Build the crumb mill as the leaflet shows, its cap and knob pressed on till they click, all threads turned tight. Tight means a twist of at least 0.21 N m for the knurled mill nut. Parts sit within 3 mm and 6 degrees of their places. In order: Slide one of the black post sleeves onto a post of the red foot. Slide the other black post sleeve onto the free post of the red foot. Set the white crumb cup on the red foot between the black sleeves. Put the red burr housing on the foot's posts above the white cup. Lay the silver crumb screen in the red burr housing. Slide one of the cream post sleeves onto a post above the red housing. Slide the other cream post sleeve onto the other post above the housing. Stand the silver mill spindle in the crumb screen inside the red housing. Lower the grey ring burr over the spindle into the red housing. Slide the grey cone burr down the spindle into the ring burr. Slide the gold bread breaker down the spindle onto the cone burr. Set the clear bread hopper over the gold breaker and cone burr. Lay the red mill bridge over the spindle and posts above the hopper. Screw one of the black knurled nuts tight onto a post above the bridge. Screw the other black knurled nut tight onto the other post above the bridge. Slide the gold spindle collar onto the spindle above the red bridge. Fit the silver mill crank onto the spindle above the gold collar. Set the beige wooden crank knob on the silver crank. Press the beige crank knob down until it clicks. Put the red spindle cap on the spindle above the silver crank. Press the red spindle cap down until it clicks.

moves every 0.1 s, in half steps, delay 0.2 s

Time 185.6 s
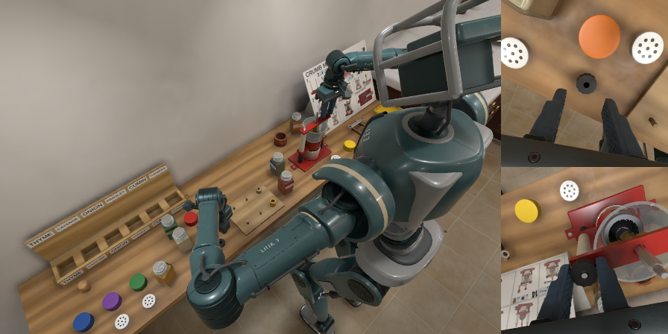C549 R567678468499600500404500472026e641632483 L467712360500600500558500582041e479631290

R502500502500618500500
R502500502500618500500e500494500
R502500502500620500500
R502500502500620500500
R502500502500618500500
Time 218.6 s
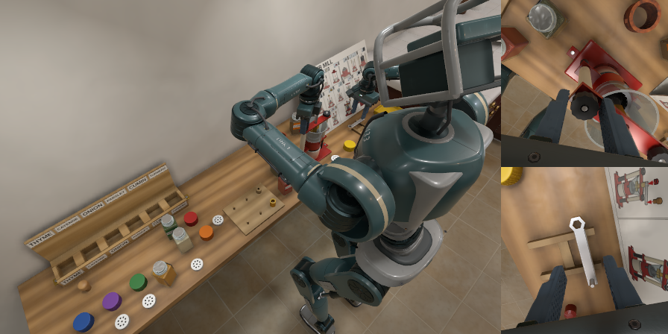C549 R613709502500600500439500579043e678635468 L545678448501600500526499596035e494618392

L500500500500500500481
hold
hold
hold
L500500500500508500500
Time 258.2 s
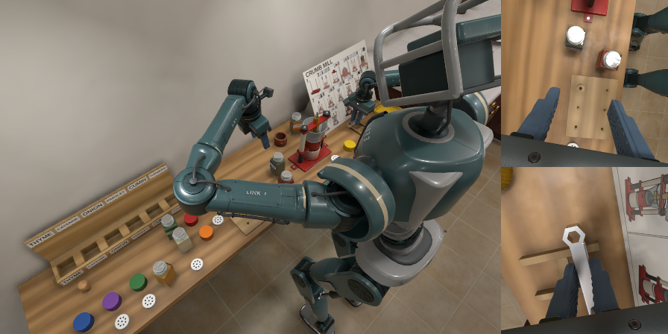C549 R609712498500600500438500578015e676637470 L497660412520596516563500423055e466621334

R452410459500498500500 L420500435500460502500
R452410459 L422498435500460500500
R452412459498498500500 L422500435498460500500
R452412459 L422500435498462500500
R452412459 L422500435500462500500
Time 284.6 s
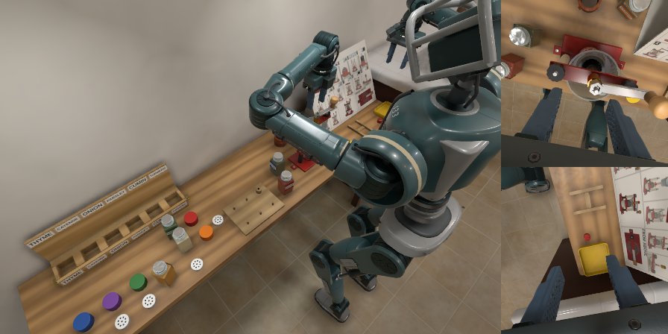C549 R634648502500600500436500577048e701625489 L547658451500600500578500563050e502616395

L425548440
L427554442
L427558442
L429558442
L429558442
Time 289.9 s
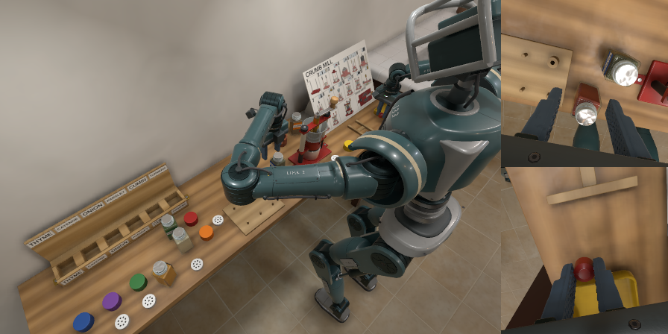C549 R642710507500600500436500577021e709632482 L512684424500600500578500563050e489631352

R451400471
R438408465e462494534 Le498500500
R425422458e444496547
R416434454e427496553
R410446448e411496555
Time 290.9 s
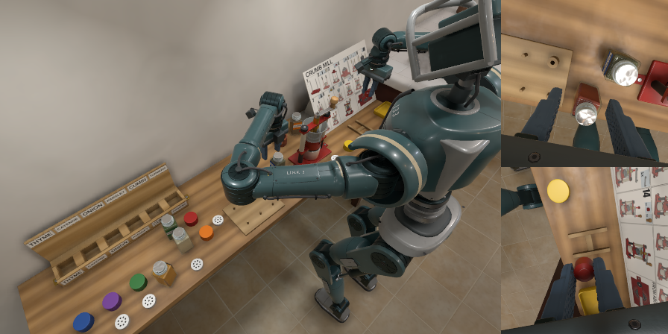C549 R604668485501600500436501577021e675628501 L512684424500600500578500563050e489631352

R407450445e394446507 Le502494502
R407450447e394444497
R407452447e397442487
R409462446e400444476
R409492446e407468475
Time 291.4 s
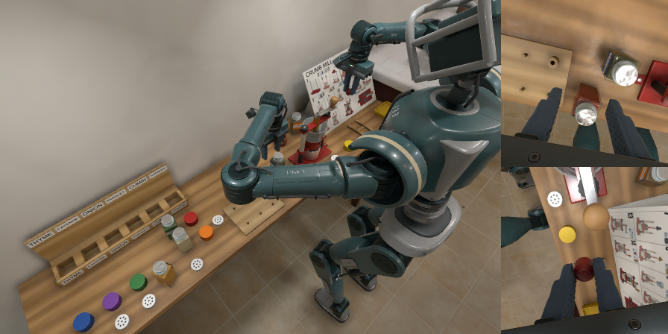C549 R582656473501600500436501577021e646616502 L512684424500600500578500563050e489630352

R414528450e414498476
R432548461
R452548475
R476530487
R493512495500500502500
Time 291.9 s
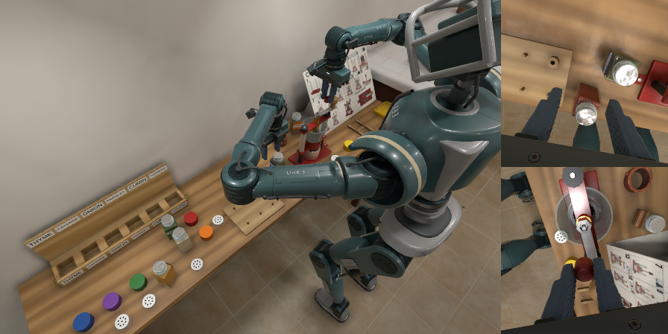C549 R560660460501600500436500577021e625614496 L512684424500600500578500563050e489630352

R500502500
hold
hold
hold
R489506494
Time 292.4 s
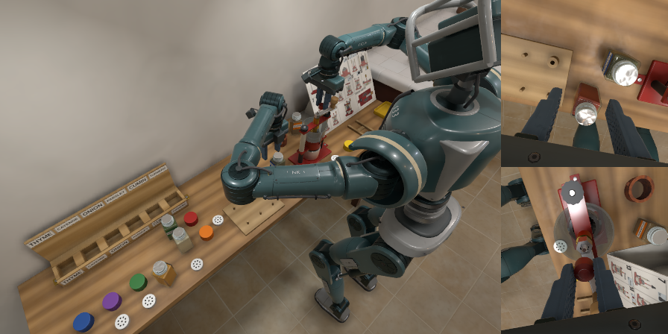C549 R559662460500600501436500577021e624615496 L512684424500600500578500563050e489630352

R478512489
R480518491
R492518497
R500516500500500502500
R502514500
R500512500
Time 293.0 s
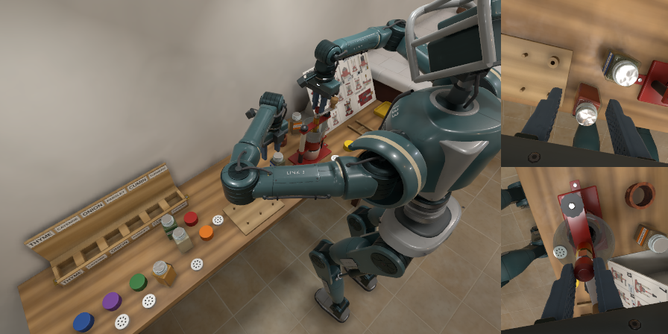C549 R556666458500600501436500577021e621617495 L512684424500600500578500563050e489630352

R500512500
hold
hold
hold
R500504502500500500510
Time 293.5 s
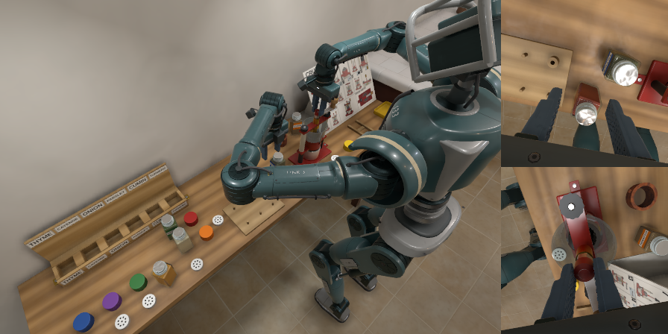C549 R556668458500600501436499577021e621618495 L512684424500600500578500563050e489630352

R500504502500500500507
hold
hold
R500488498
R500468498
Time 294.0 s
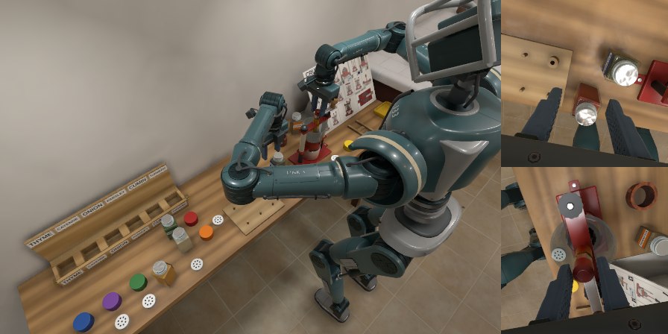C549 R556668458500600501436499577028e621618496 L512684424500600500578500563050e489630352

R500464498498500498472
R500480498
hold
hold
R500500500
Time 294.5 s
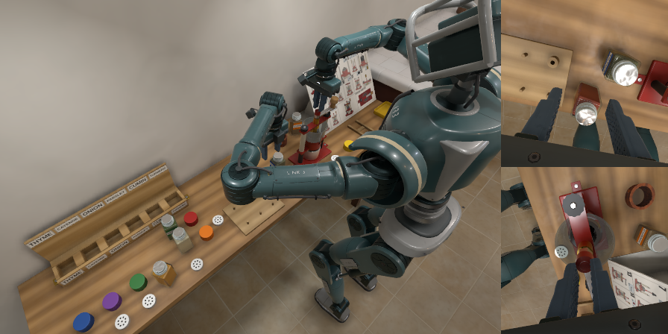C549 R556663458500600500436501577001e621616495 L512684424500600500578500563050e489630352

hold
R500506500
R500516500
R500524500
R500524500
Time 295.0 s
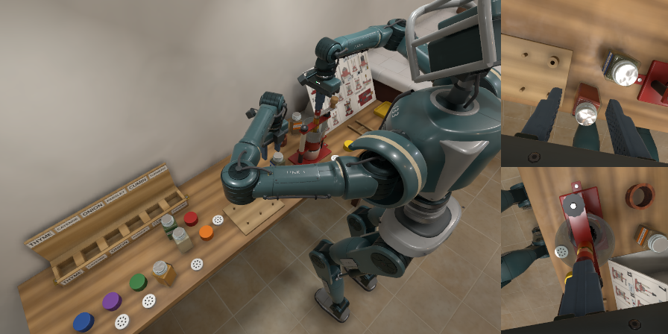C549 R556664458500600500436501577000e621616495 L512684424500600500578500563050e489630352

R502530502
R502538502
R502540502
hold
hold
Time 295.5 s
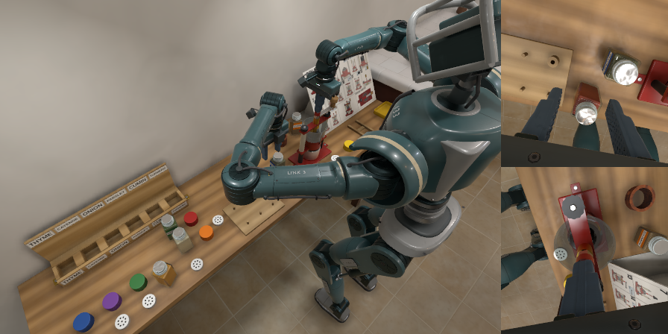C549 R556665458498600500436499577000e621617495 L512683424500600500578500563050e489630352

R502540502499500496500
R502538502 L500498500500500498520
R502524502 L508480489
R502510502 L518458473
R498506498 L528438458
R493502495 L535428448
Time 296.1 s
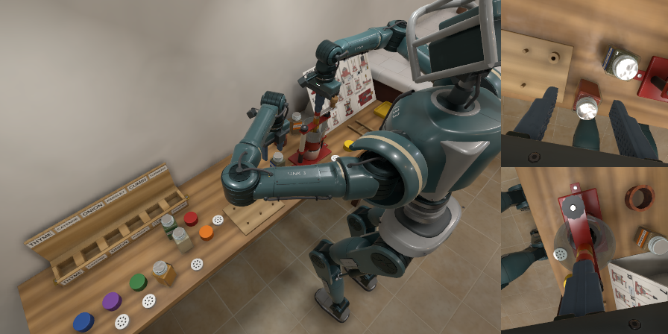C549 R556665458500600500436500577000e621617495 L515678420500600500578499563070e489629349

R493482493 L538422444
R502460498500500500540 L540422444
R536454509500500500540 L540424444
R574466520500500500540 L539426446
R601480526500500500540 L534438455
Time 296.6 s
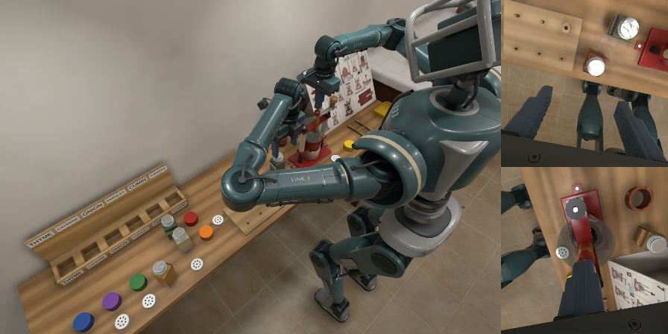C549 R560658458500600500436500577012e622614495 L525658405500600501578500563070e490622341

R609484527500500500540 L525454466
R611486528500500500540 L514476482e503486492
R611486528500500500536e616500518 Le501490496
R613486528e618500507
R611486528 L500500500
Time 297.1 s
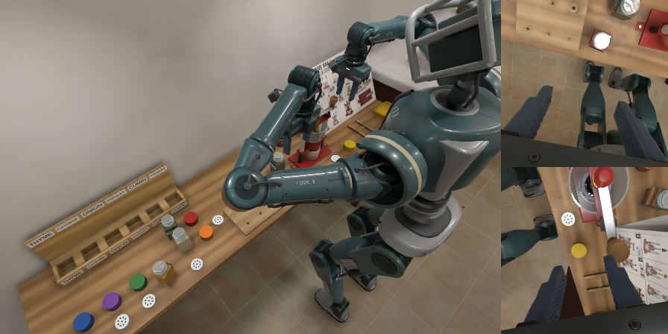C549 R588654465499600500436499577057e649613502 L529650399500600500578500563070e492618337

R611488528
R609486529
R595488525
R571492518
R540496510
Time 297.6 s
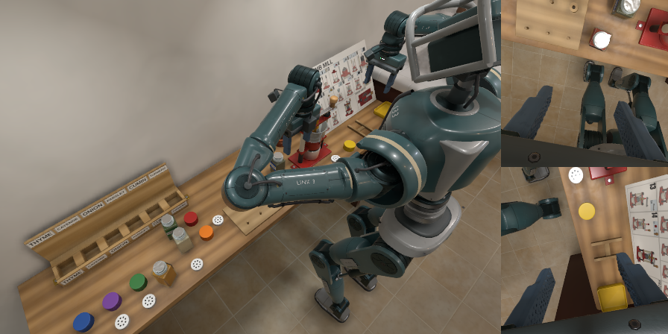C549 R614650472499600500436499577070e680617499 L529650399500600500578500563070e492618337

hold
hold
hold
R500500500
hold
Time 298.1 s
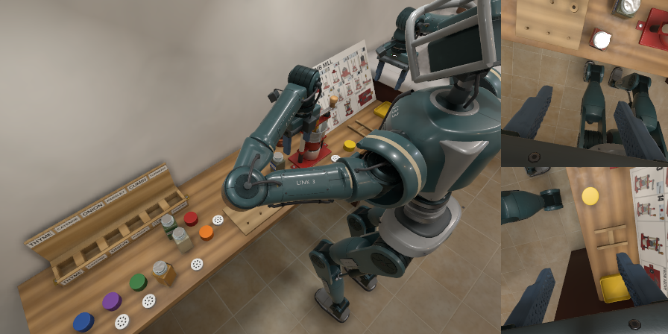C549 R618650473500600500436500577070e685618497 L529650399500600500578500563070e492618337

hold
hold
hold
hold
hold
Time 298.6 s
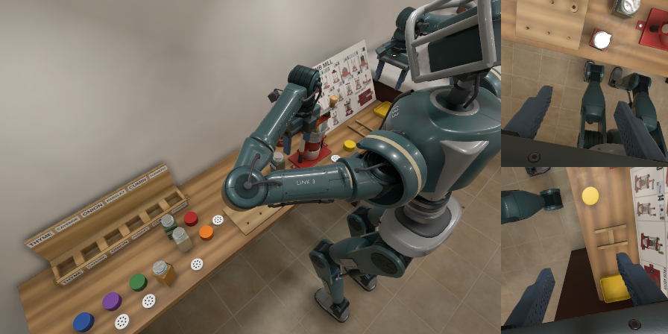C549 R618650473500600500436500577070e685618497 L529650399500600500578500563070e492618337

hold
hold
hold
hold
hold
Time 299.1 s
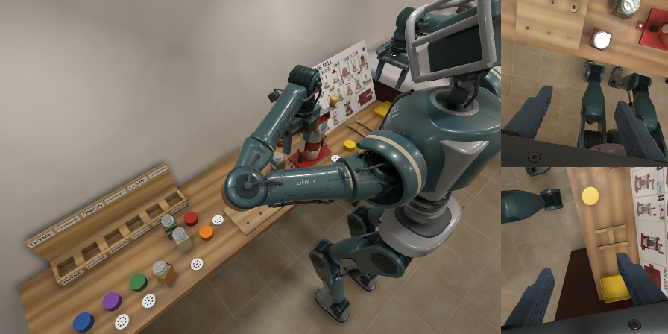C549 R618650473500600500436500577070e685618497 L529650399500600500578500563070e492618337

done
